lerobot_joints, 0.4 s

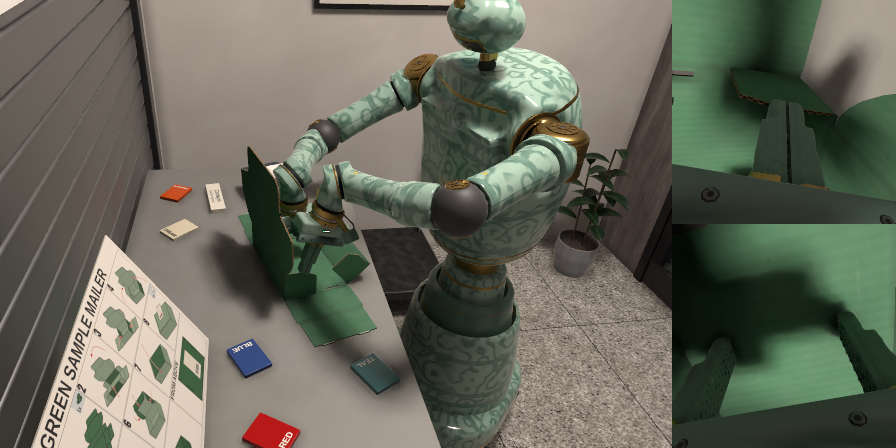R joints 67 17 -67 85 98 -117 7, 518 -66 15, 0 4 -100, -100 -3 0, 75. L joints 99 24 -103 100 91 -86 18, 544 77 82, 34 -1 -94, 94 1 34, 0. Torso joints 261. Base. Camera 888 953 790, -36 -76 -53, -92 40 5
{"right_j1.pos": 67.4, "right_j2.pos": 17.1, "right_j3.pos": -66.8, "right_j4.pos": 84.6, "right_j5.pos": 97.6, "right_j6.pos": -117.2, "right_j7.pos": 6.7, "right_grip.pos": 69, "left_j1.pos": 99.5, "left_j2.pos": 24.2, "left_j3.pos": -103.4, "left_j4.pos": 100.4, "left_j5.pos": 91.2, "left_j6.pos": -86.2, "left_j7.pos": 17.8, "left_grip.pos": 0, "t1.pos": 261.5, "forward.pos": 0.0, "left.pos": 0.0, "turn_left.pos": 0.0}

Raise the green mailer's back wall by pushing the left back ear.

{"right_j1.pos": 71.2, "right_j2.pos": 19.0, "right_j3.pos": -67.3, "right_j4.pos": 88.5, "right_j5.pos": 103.8, "right_j6.pos": -120.7, "right_j7.pos": 11.4, "right_grip.pos": 68, "left_j1.pos": 98.9, "left_j2.pos": 24.1, "left_j3.pos": -103.5, "left_j4.pos": 99.7, "left_j5.pos": 90.6, "left_j6.pos": -85.7, "left_j7.pos": 17.2, "left_grip.pos": 5, "t1.pos": 260.7, "forward.pos": 0.1, "left.pos": 0.0, "turn_left.pos": 0.0}
